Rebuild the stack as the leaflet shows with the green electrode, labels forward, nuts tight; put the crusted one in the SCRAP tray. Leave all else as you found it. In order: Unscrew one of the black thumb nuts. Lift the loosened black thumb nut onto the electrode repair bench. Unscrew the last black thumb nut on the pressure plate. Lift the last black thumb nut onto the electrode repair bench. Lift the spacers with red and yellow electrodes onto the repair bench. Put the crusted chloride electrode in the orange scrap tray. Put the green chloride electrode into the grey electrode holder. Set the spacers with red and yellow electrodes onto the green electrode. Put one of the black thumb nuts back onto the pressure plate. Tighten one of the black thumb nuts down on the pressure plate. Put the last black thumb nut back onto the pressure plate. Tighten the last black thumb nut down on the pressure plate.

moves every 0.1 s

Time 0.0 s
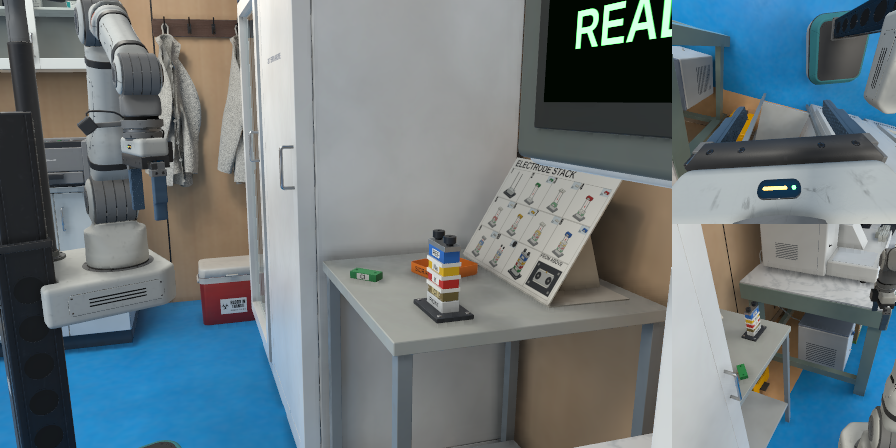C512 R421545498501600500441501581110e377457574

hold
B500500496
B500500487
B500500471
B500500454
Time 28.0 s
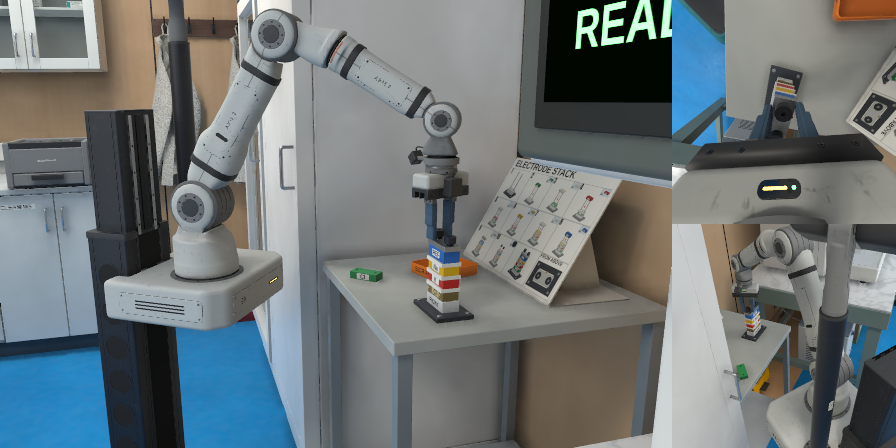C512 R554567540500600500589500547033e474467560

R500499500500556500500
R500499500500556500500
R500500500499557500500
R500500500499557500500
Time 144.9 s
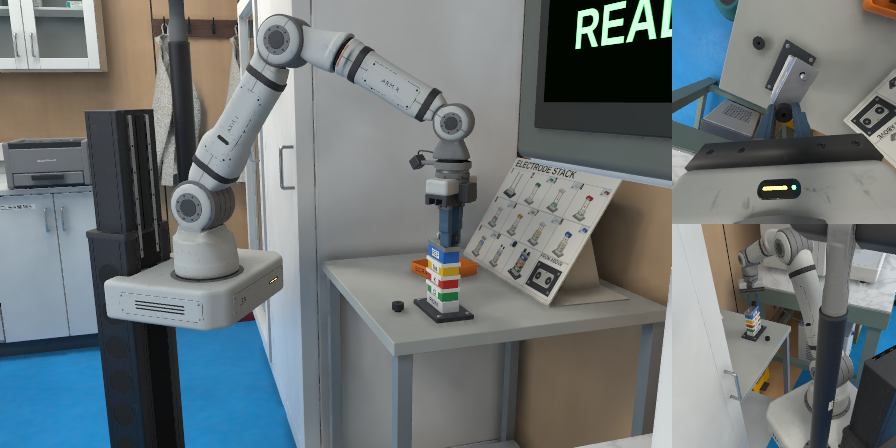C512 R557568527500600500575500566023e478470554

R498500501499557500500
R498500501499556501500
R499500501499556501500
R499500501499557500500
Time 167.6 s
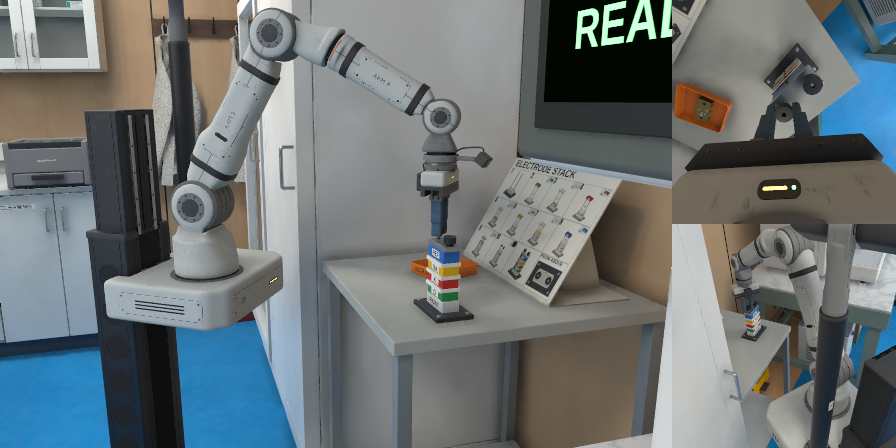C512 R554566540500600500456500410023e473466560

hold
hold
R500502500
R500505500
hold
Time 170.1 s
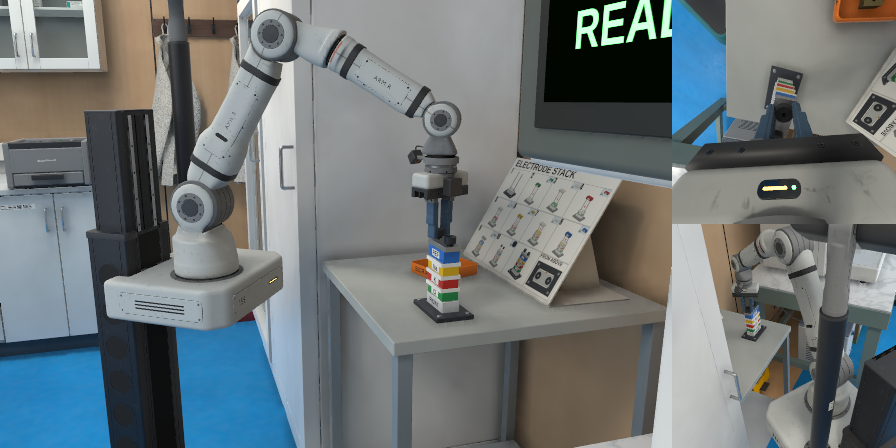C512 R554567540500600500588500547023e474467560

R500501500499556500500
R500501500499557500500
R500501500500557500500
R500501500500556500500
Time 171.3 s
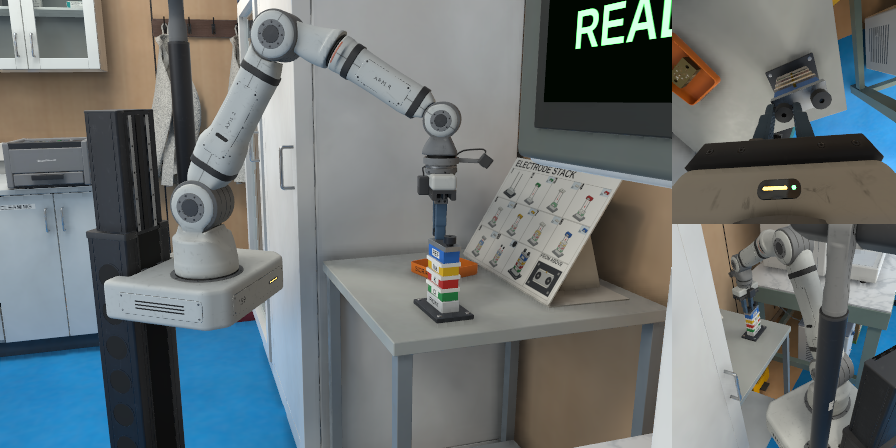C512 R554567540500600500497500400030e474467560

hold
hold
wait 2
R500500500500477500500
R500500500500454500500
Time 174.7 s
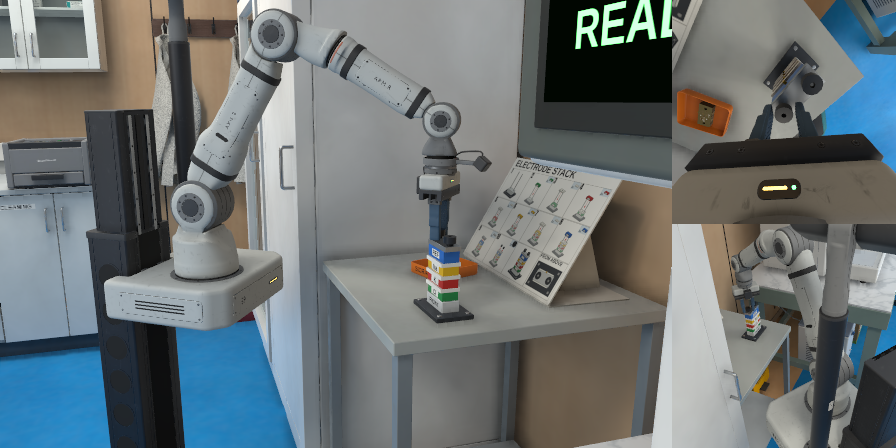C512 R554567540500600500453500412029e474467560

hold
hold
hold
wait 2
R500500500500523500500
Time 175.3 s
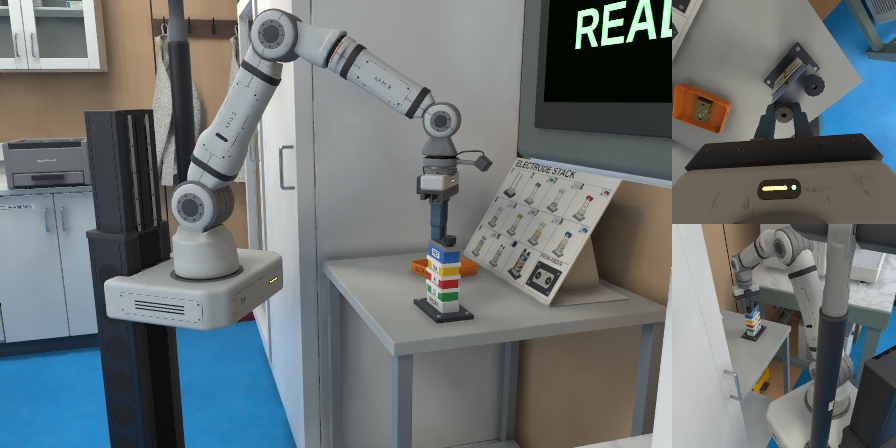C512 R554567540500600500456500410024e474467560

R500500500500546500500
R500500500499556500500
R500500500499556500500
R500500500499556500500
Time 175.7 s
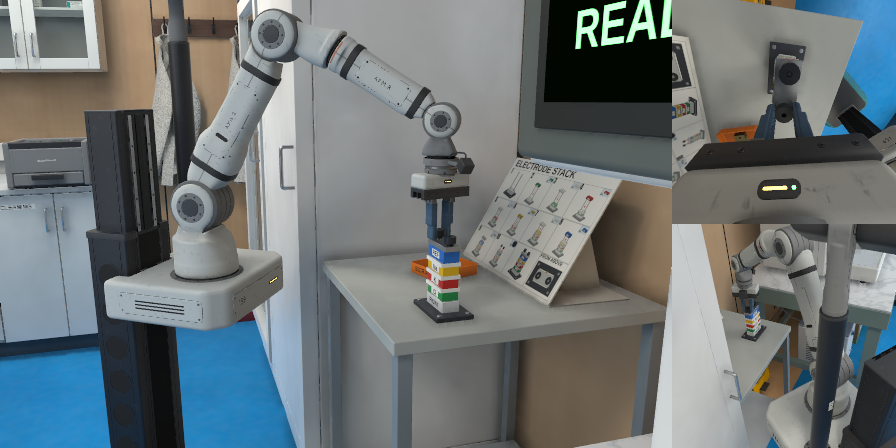C512 R554567540500600500407500464024e474467560

R500500500499557500500
R500500500499557500500
R500500500499556500500
R500500500499556500500
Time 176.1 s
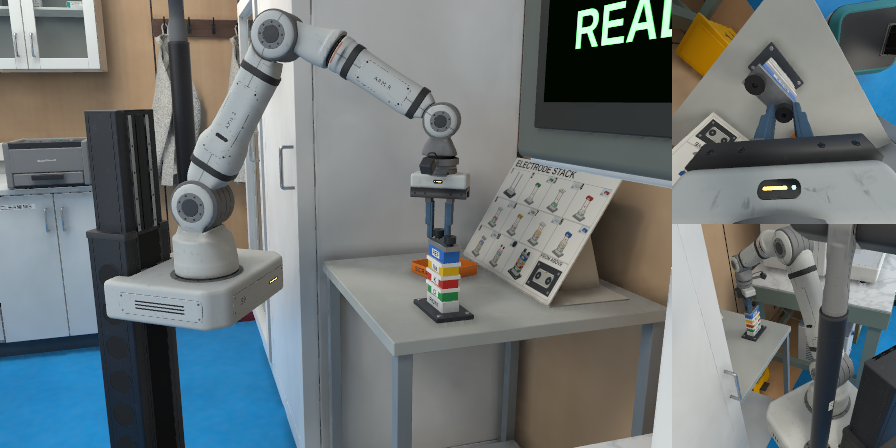C512 R554567540500600500411500545024e474467560

R500500500500557500500
R500500500500557500500
R500500500499556500500
R500500500499556500500
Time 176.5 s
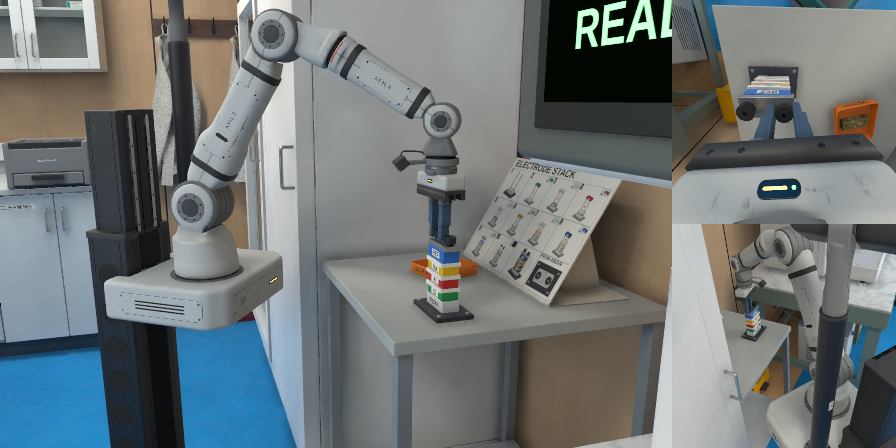C512 R554567540500600500473500596024e474467560

R500500500499557500500
R500500500499557500500
R500500500499556500500
R500500500499556500500
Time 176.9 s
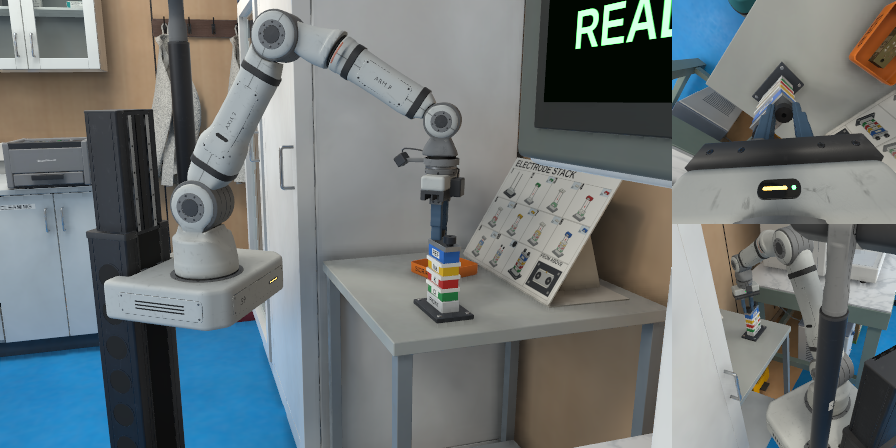C512 R554567540500600501553500585024e474467560

R500500500499556500500
R500500500499557500500
R500500500499557500500
R500500500499556500500
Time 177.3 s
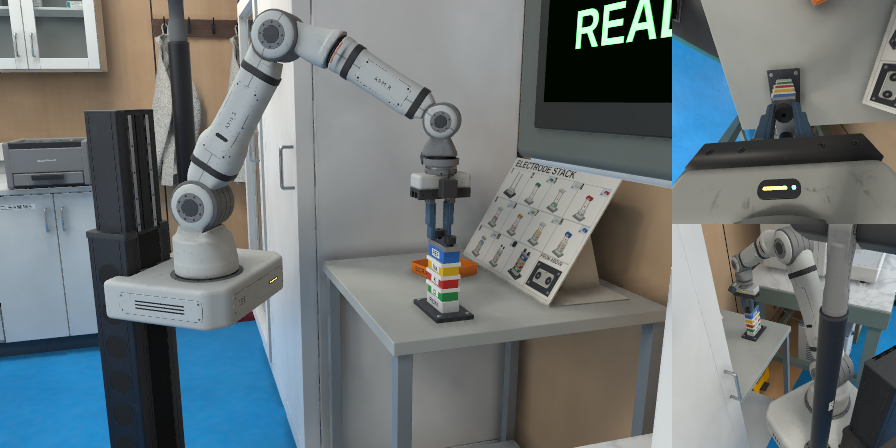C512 R554567540500600501599500517024e474467560

R500500500499556500500
R500500500499557501500
R500500500499557501500
R500500500499556500500
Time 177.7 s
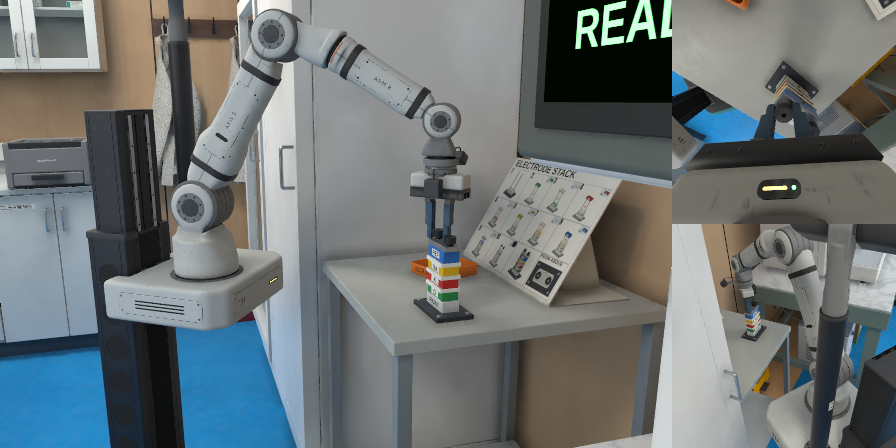C512 R554568540500600500579500438024e474467560

R500500500499556500500
R500500500499557500500
R500500500499553500500
R500500500500534500500
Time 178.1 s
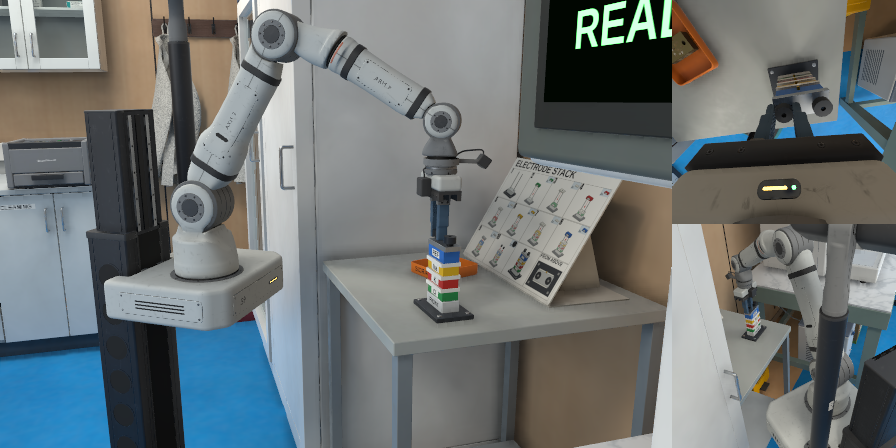C512 R554568540500600500509500400024e474467560

R500500500500514500510
R500499500499504500509
hold
hold
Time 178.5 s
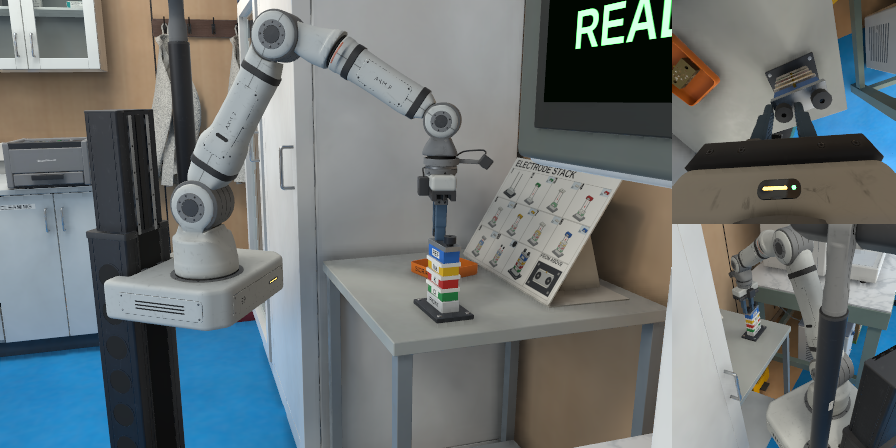C512 R554567540500600500496500400033e474467560

R500500500
hold
hold
R500500500501477500500
R500500500501453500500
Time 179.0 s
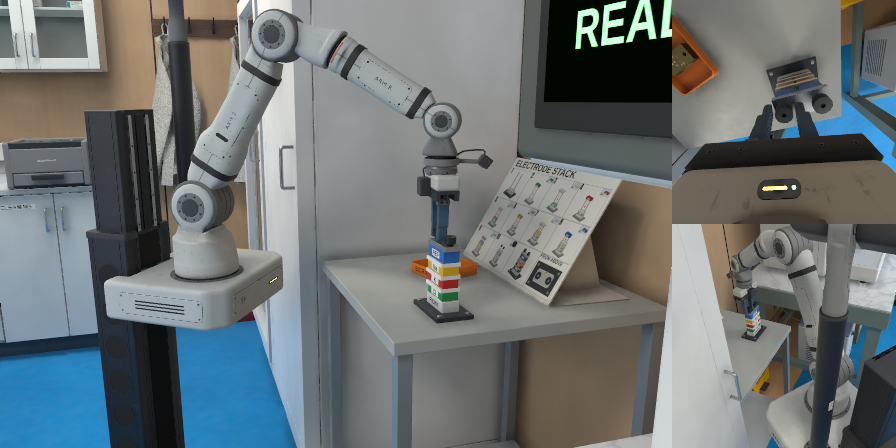C512 R554567540500600500519500402033e474467560

R500500500501444500500
R500500500500444500500
R500500500500444500500
R499500500501443500500
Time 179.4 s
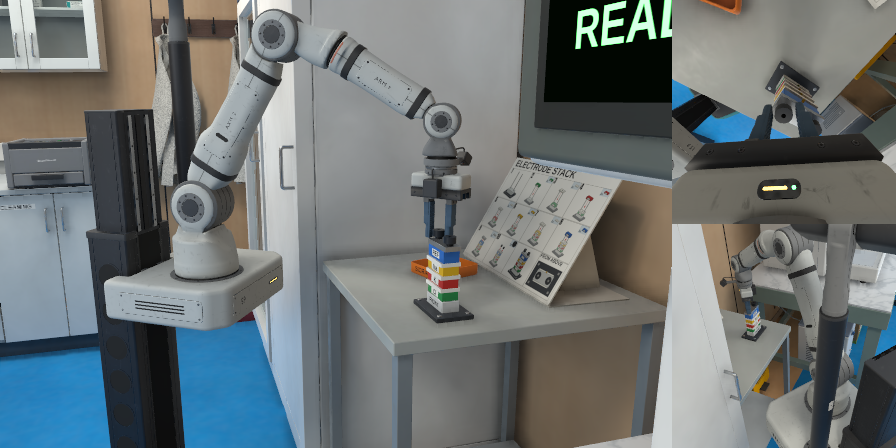C512 R554568540500600500585500448033e474467560

R499499500501443500500
R500499500500444500500
R500500500500444500500
R500500500500444501500
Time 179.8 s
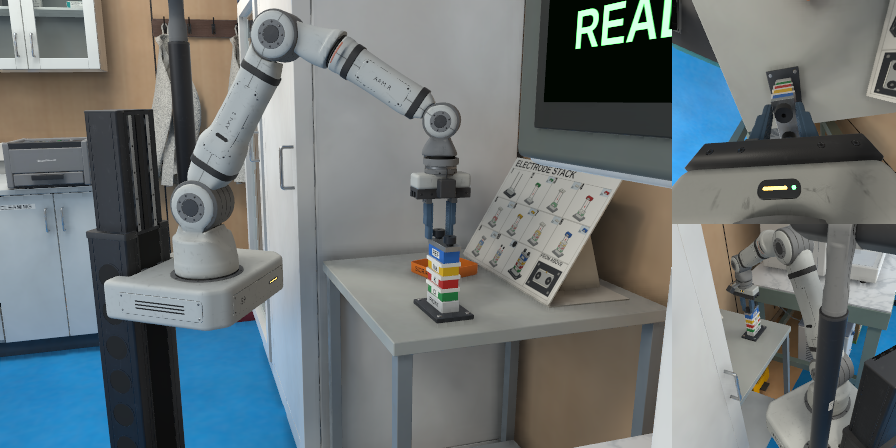C512 R554568540500600500596500528033e474467560

R500500500501444501500
R500500500501443500500
R500500500501443500500
R500499500500444500500
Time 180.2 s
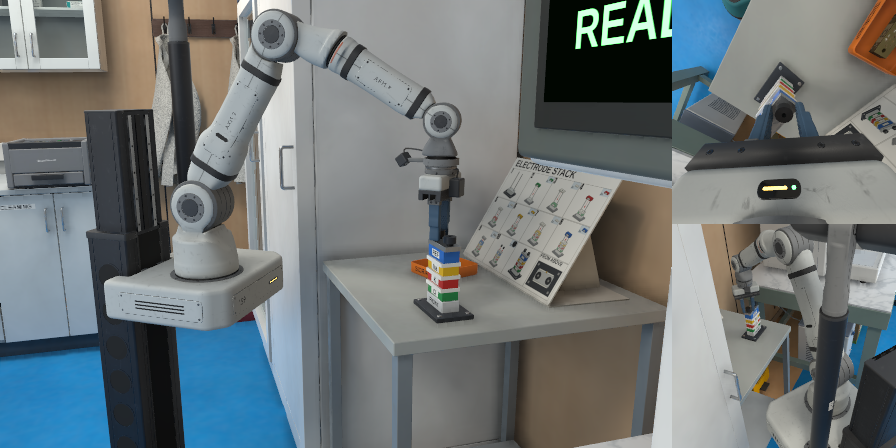C512 R554567540500600500543500590033e474467560

R500500500500444500500
R499500500500444500500
R499500500500444500500
R500499500500443500500
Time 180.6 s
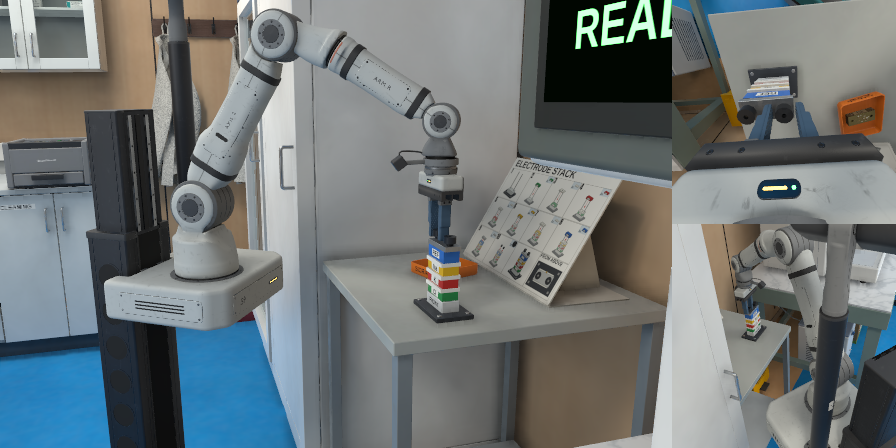C512 R554568540500600500463500593033e474467560

R500499500501443501500
R500500500501444501500
R500500500500444500500
R500500500500443500500
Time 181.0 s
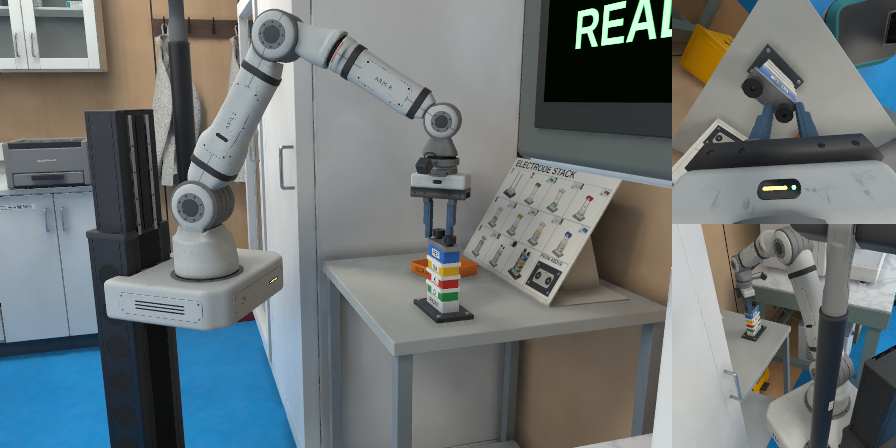C512 R554567540500600500406500534033e474467560

R500500500500443500500
R500500500501444500500
R500500500501444500500
R500499500500444500500
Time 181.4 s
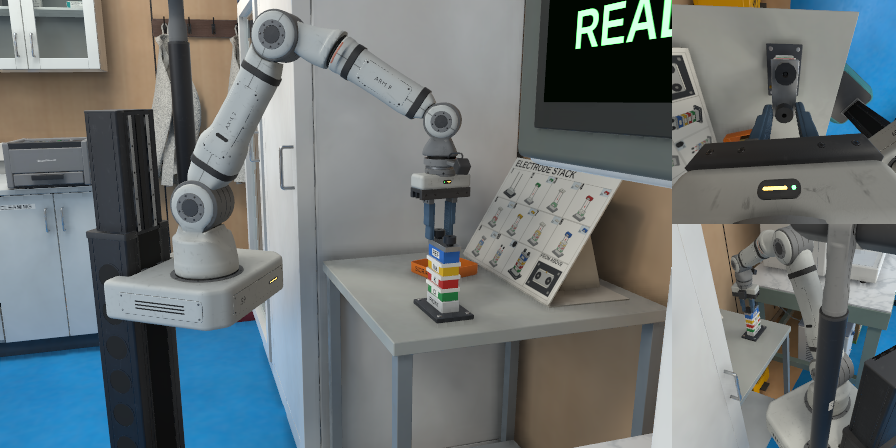C512 R554567540500600500411500454033e474467560

R500500500500444500500
R499500500501447500483
R499500500501465500500
R500499500500486500500
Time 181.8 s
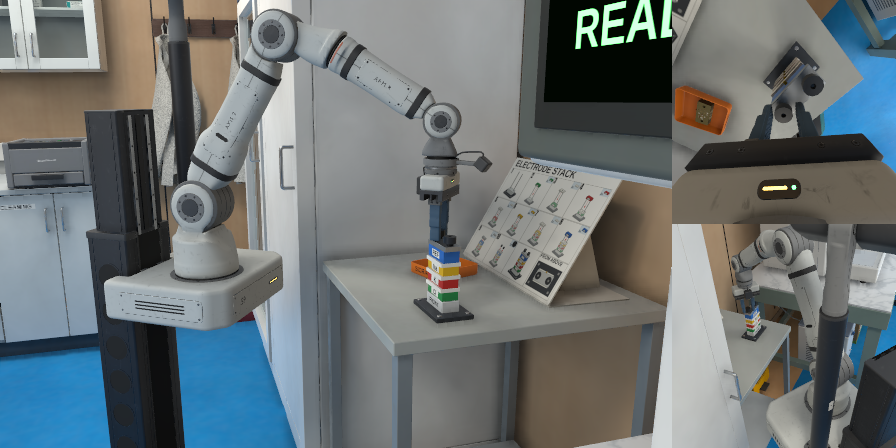C512 R554568540500600500455500411028e474467560

R500500500500497500500
R500500500
hold
hold
R500500500500500500490
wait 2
R500500500500523500500
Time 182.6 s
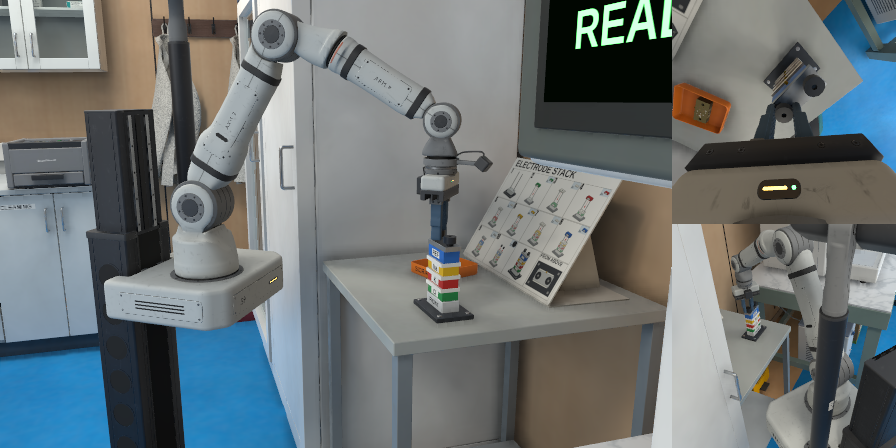C512 R554567540500600500453500412024e474467560

R500500500499546500500
R500500500499556500500
R500500500499556500500
R500500500499556500500
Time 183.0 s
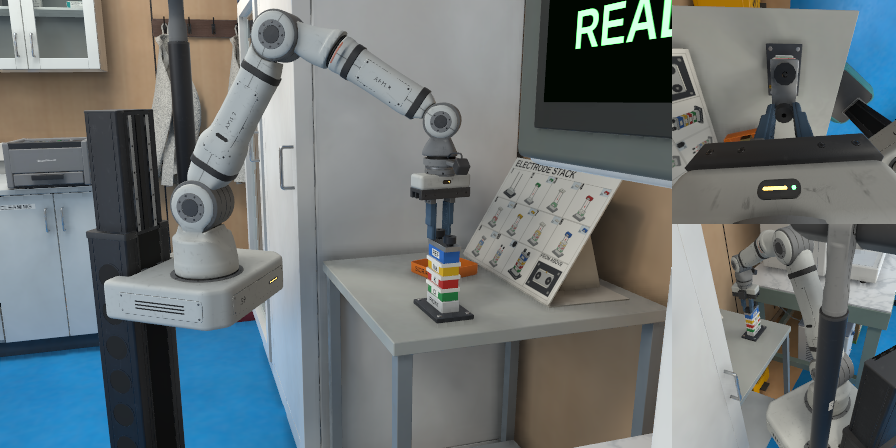C512 R554568540500600500404500474024e474467560

R500500500499557500500
R500500500499557500500
R500500500499556500500
R500500500499556500500
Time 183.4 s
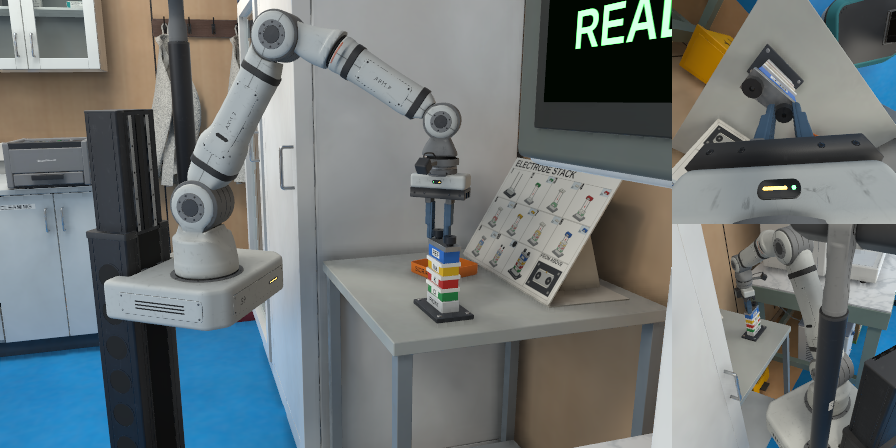C512 R554568540500600500416500554023e474467560

R500500500499557500500
R500500500499557500500
R500500500499556500500
R500500500499556499500
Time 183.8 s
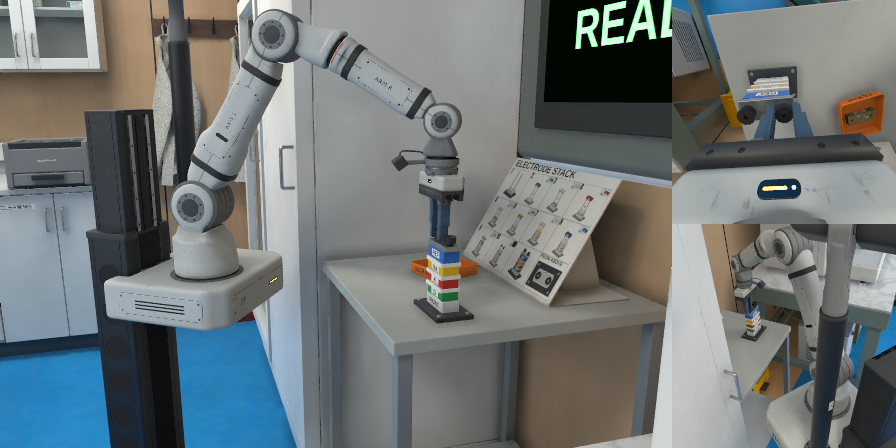C512 R554568540499600500483499599023e474467560

R500500500499557499500
R500500500499557500500
R500500500499556500500
R500500500499556500500
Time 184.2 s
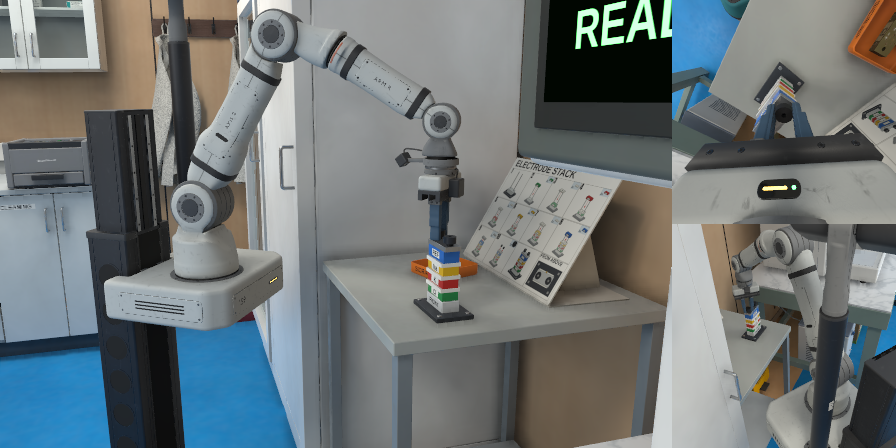C512 R554568540500600500562500579023e474467560

R500500500499556500500
R500500500499557500500
R500500500499557500500
R500500500500556500500
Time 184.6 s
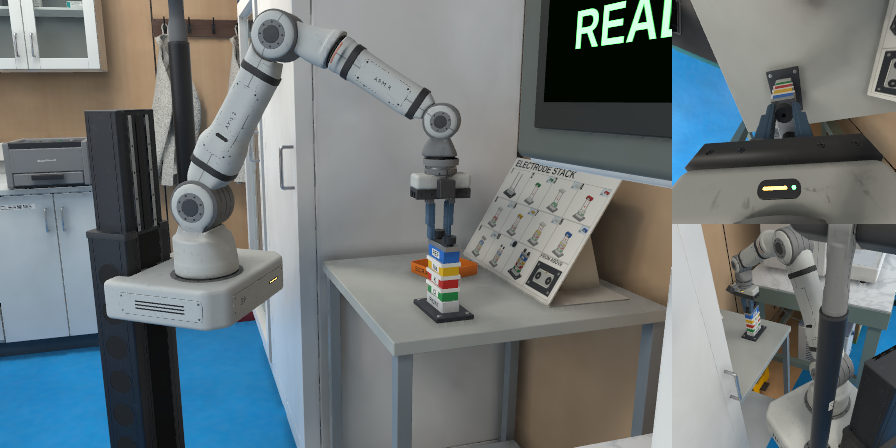C512 R554568540500600500600500507023e474467560

R500500500500556500500
R500500500500557500500
R500500500499557500500
R500500500499556500500
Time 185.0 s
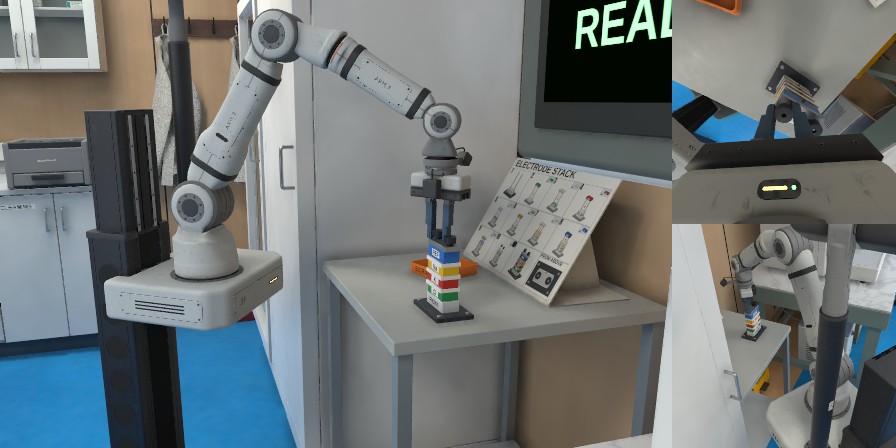C512 R554568540500600500572500431023e474467560

R500500500499556500500
R500500500499557500500
R500500500499553500500
R500500500499534500500
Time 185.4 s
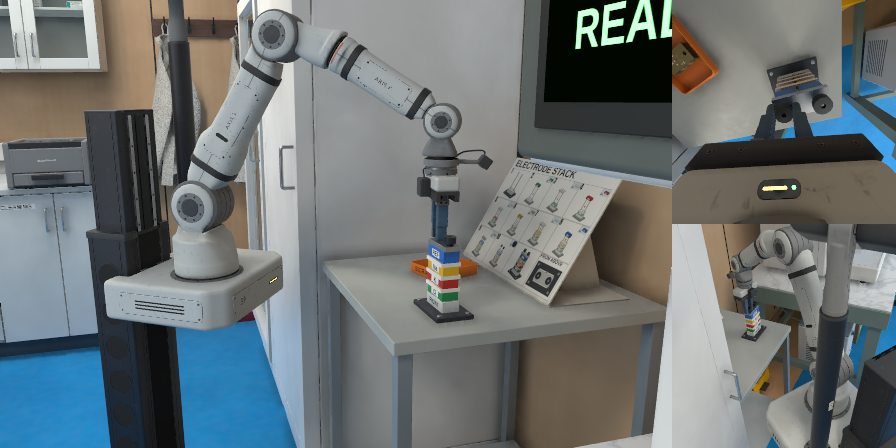C512 R554568540500600501503501400023e474467560

R500500500499514500510
R500500500499504500509
hold
hold
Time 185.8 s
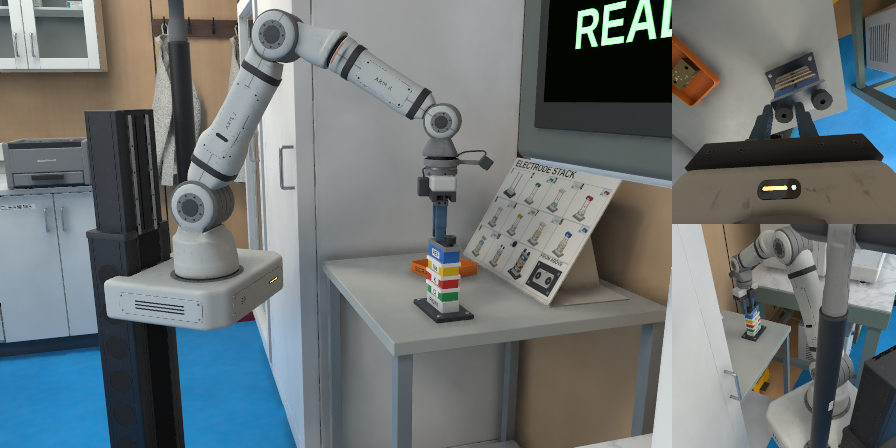C512 R554568540500600500496500400032e474467560

hold
hold
R500499500500477500500
R500499500501453500500
R500500500501444500500
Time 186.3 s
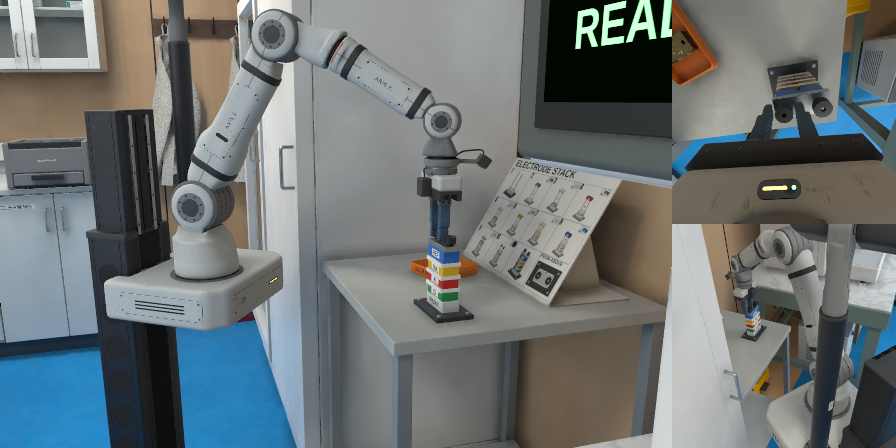C512 R554568540500600500529500404032e474467560

R500500500500444500500
R500500500500444500500
R499500500501443500500
R499500499501443500500
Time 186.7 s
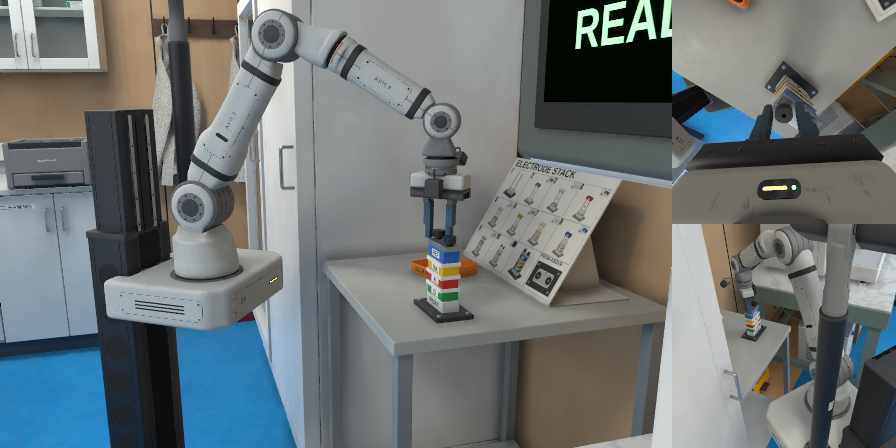C512 R554568540500600500590500457032e474467560

R500500500500444500500
R500499500500444500500
R500500500500444501500
R500500500501444501500
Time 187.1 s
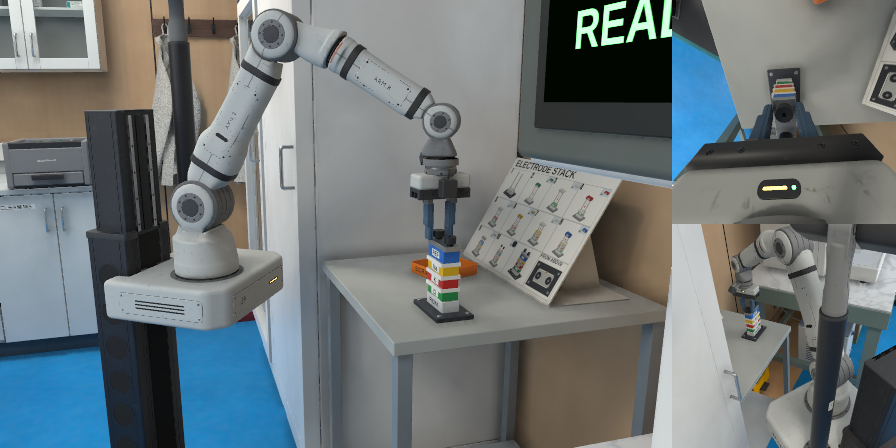C512 R554568540500600500593500538032e474467560

R500500500501443500500
R500499500500443500500
R500499500500444500500
R500500500500444500500
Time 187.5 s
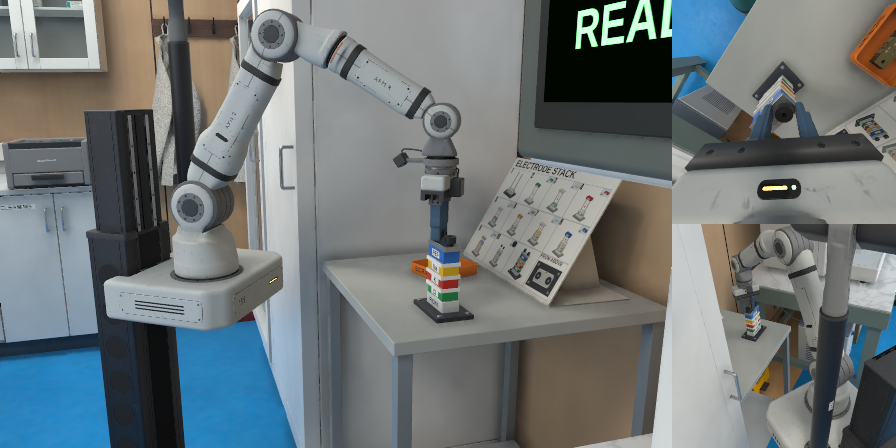C512 R554568540500600500534500594032e474467560

R500500500501444500500
R499500500501443501500
R500500500500443500500
R500500500500444500500
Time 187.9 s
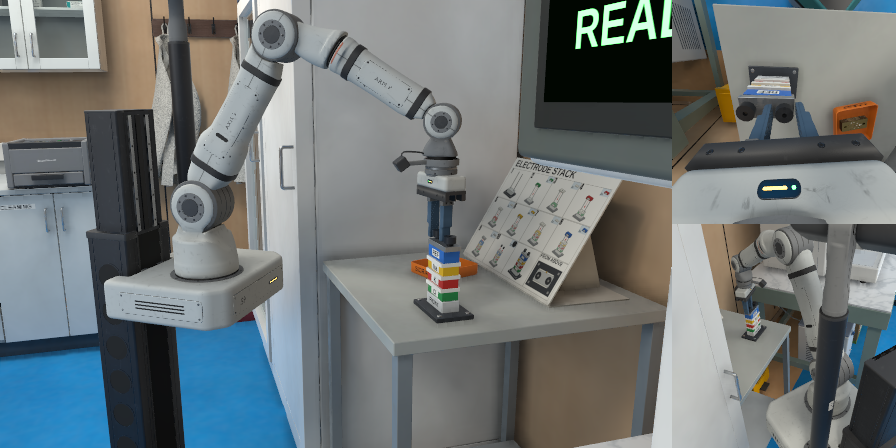C512 R554568540500600500453500588032e474467560

R500499500500444500500
R500500500500444500500
R500500500500443500500
R499500500501443500500
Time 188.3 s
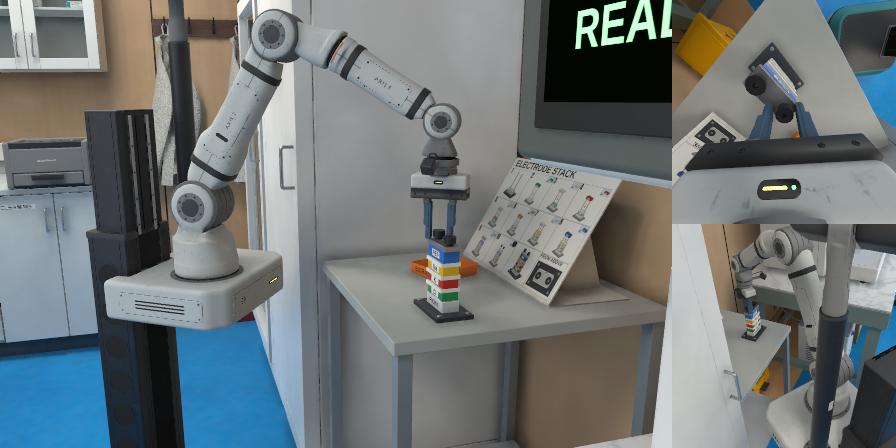C512 R554568540500600500403500524032e474467560

R500500500501444500500
R500500500500444500500
R500500500500444500500
R500499500500444500500
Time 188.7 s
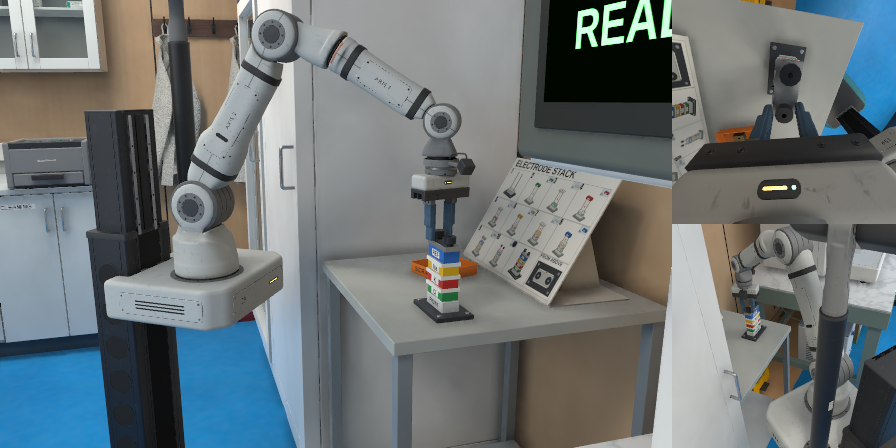C512 R554568540500600500417500445032e474467560

R500499500500447500483
R500500500500465500500
R499500500500486500500
R500500500500497500500
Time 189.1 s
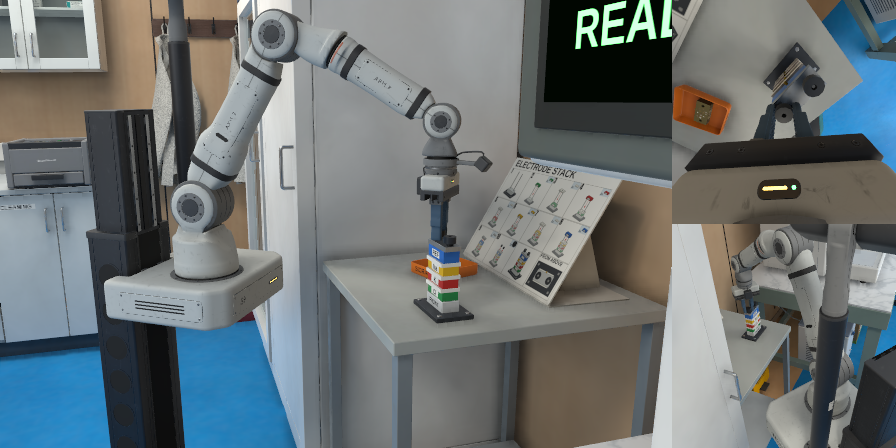C512 R554568540500600500455500411024e474467560

hold
hold
hold
hold
R500500500500523500500
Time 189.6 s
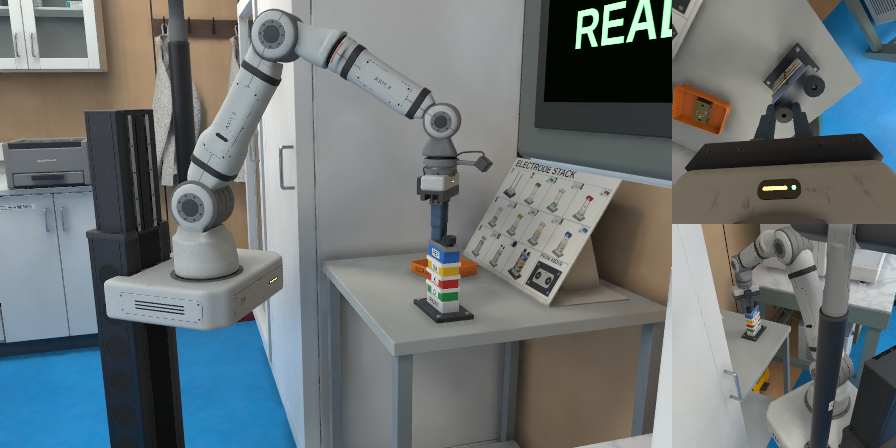C512 R554568540500600500453500412023e474467560

R500500500500546500500
R500500500500556500500
R500500500500556500500
R500500500499556500500
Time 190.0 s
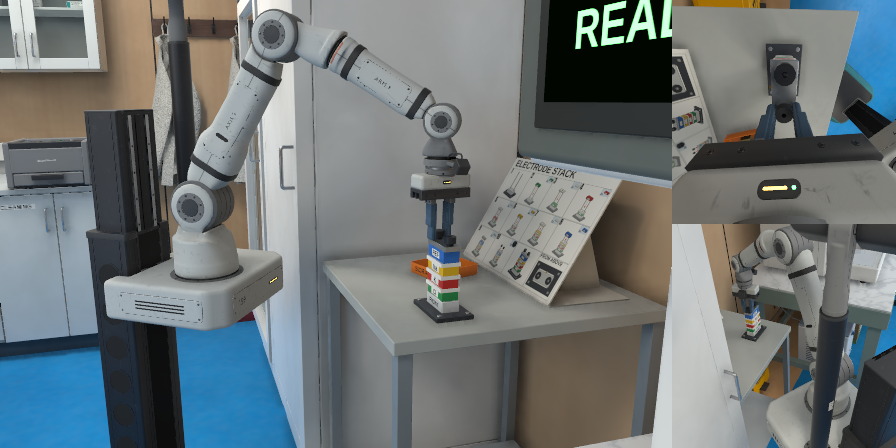C512 R554568540500600500404500474023e474467560

R500500500499556500500
R500500500499557500500
R500500500500557500500
R500500500500556500500
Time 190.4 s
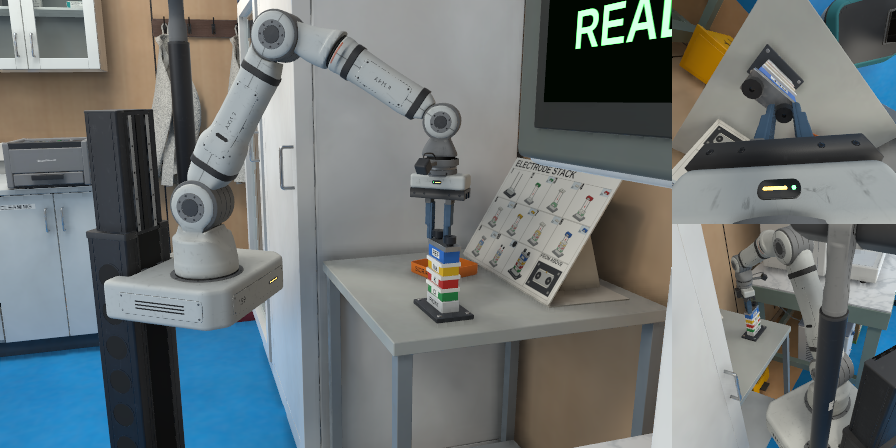C512 R554568540500600500416500554023e474467560

R500500500499556500490
R500500500499557500500
R500500500500557500500
R501500500500556500500
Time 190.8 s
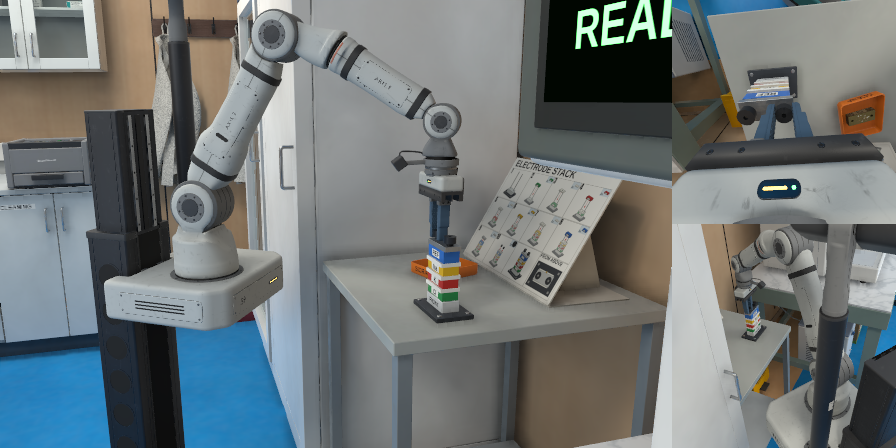C512 R554568540500600500483500599023e474467560

R501500500499556500500
R501500500499557499500
R500500500499557499500
R500500500499556500500
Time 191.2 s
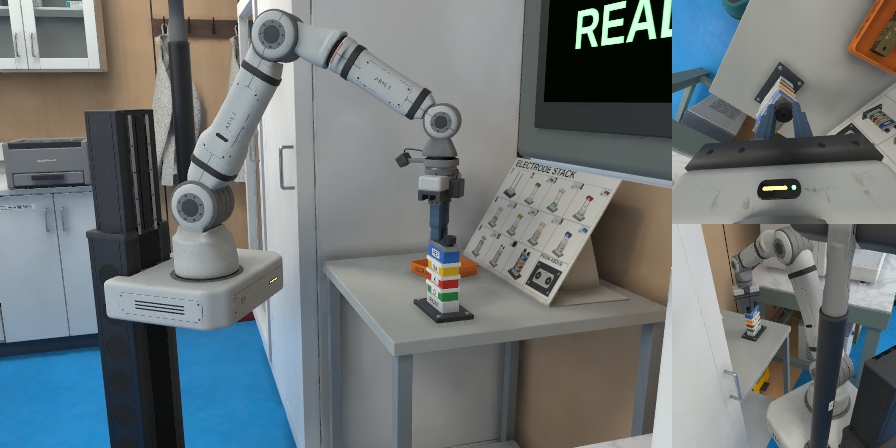C512 R554568540500600500562500578023e474467560

R500500500499556500500
R500500500499557500500
R500500500499557500500
R500500500499556500500
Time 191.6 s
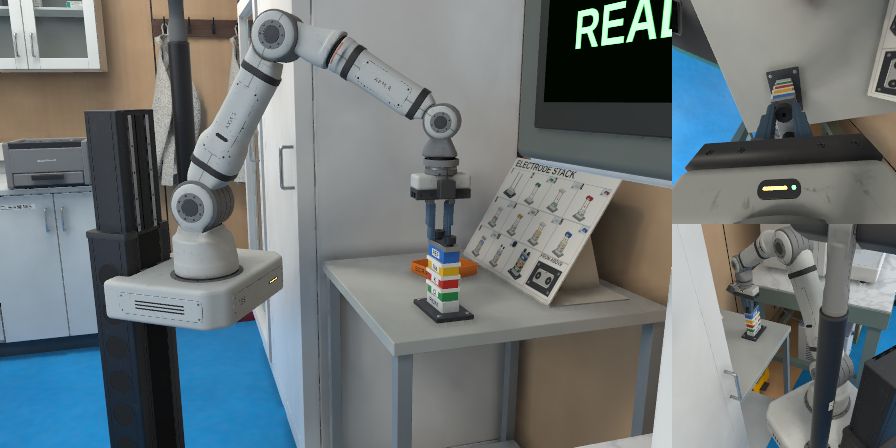C512 R554568540500600501600500507023e474467560

R500500500499556500500
R500500500499557500500
R500500500499557500500
R500500500499556500500
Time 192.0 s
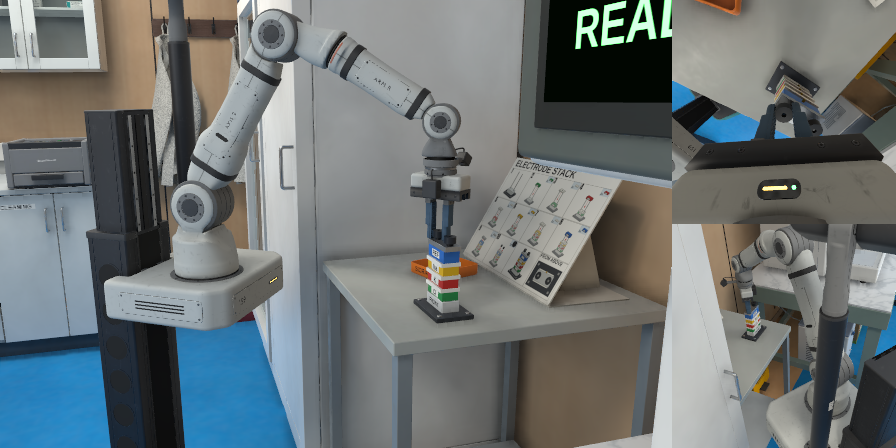C512 R554568540500600500572500431023e474467560

R500500500499556500500
R500500500499556500500
R500500500499553500500
R500500500500535500500
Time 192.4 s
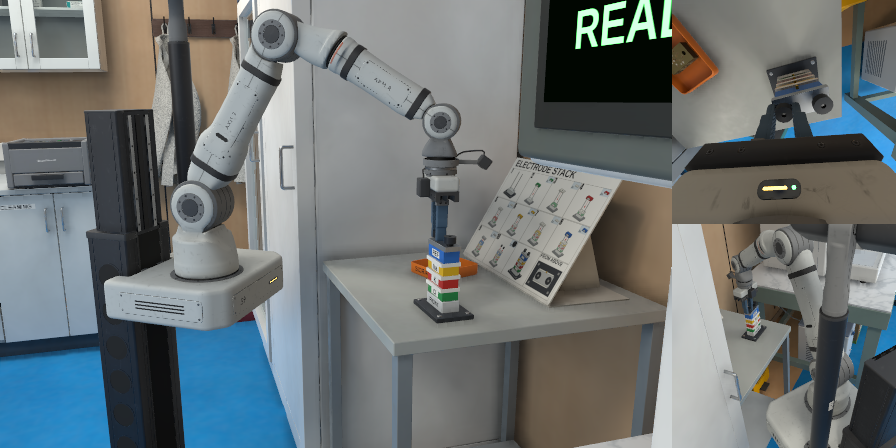C512 R554568540500600500503500400023e474467560

R500500500500515500510
hold
hold
hold
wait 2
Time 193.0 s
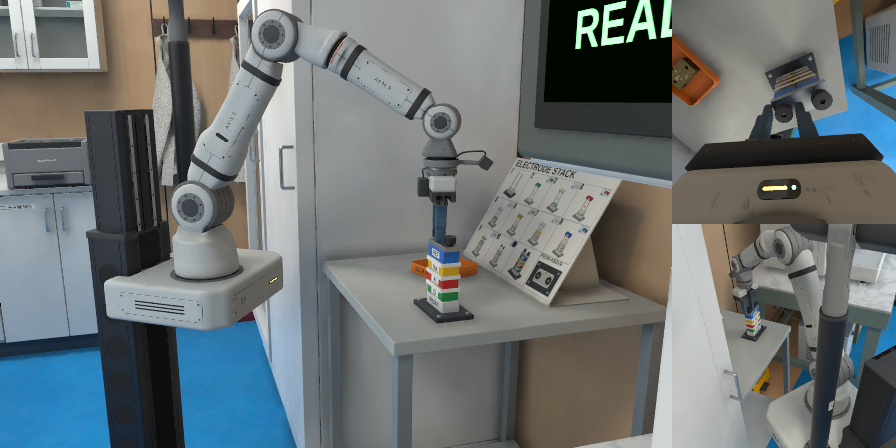C512 R554568540500600500496500400033e474467560

R500500500500477500500
R500500500500455500500
R500500500500446500500
R500500500500445500500
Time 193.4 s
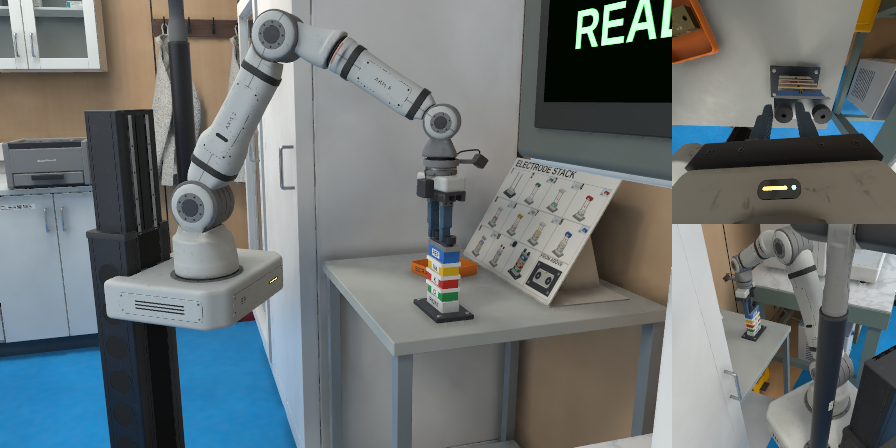C512 R554568540500600500547500412033e474467560

R500499500501444500500
R500499500501445500500
R500500500500445500500
R500500500500445500500
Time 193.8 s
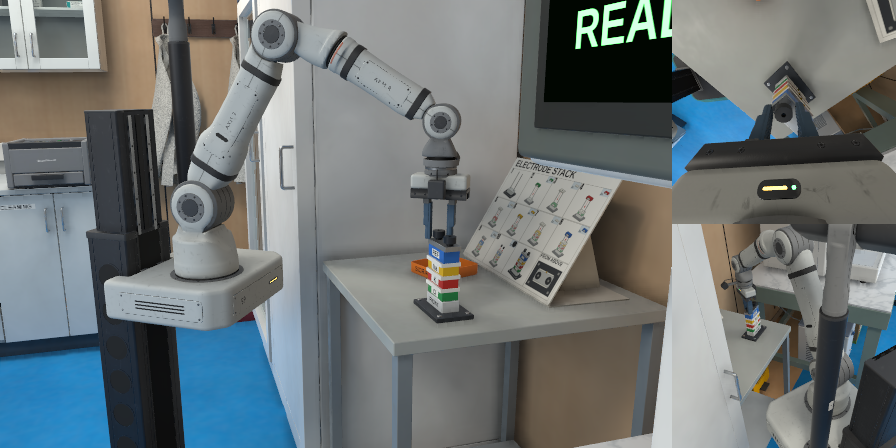C512 R554568540500600500596500474033e474467560

R500500500500445501500
R500500500500445501500
R500500500501445500500
R499499500501445500500
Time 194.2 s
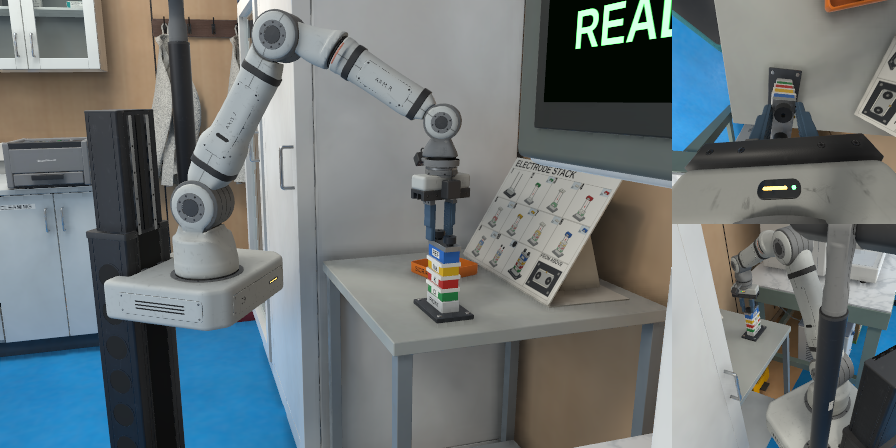C512 R554568540500600500585500552033e474467560

R499499500500445500500
R500500500500445500500
R500500500500445500500
R500500500500445501500
